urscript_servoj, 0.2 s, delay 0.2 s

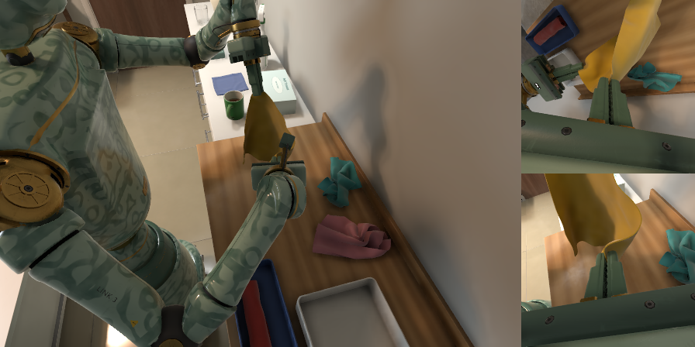R joints 46 36 -32 106 112 -80 -16, 500 -86 240, 19 85 -50, 98 -18 6, 2. L joints 74 20 -36 101 133 -138 -100, 483 65 342, 9 -49 -87, 65 69 -32, 2. Torso joints 358. Base. Camera 371 -551 767, 12 63 -77, 98 -20 -1
servoj([0.8054, 0.6315, -0.5576, 1.8524, 1.9532, -1.3980, -0.2823]) # right
rq_move(251) # right
servoj([1.2941, 0.3546, -0.6236, 1.7558, 2.3214, -2.4091, -1.7423]) # left
rq_move(250) # left
set_torso([0.358])
set_base([0.000, 0.000, 0.0000])

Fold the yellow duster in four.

servoj([0.9714, 0.6704, -0.6368, 1.8224, 2.0407, -1.5515, -0.1799]) # right
rq_move(248) # right
servoj([1.1939, 0.3426, -0.5322, 1.7718, 2.2659, -2.4254, -2.1065]) # left
rq_move(252) # left
set_base([0.000, 0.000, -0.0001])
